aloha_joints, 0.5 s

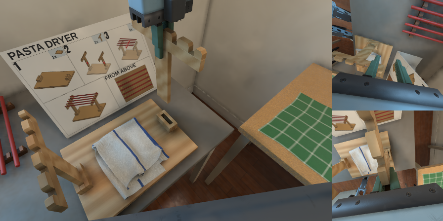R joints 137 16 -88 82 -72 100 37, 514 -48 304, -1 0 -100, 52 -86 -1, 12. L joints 117 76 -62 116 112 -106 -12, 397 356 282, -1 -21 -98, 85 52 -12, 40. Torso joints 392. Base. Head -8 53. Camera 193 -10 508, 60 -8 -80, -14 -99 0
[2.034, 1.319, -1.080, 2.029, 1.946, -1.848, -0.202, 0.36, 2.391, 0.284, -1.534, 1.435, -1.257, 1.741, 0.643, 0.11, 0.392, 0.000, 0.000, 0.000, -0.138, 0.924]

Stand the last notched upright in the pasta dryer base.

[2.034, 1.320, -1.080, 2.029, 1.947, -1.848, -0.202, 0.36, 2.303, 0.357, -1.577, 1.616, -1.340, 1.630, 0.732, 0.00, 0.393, 0.000, 0.000, 0.000, -0.139, 0.923]
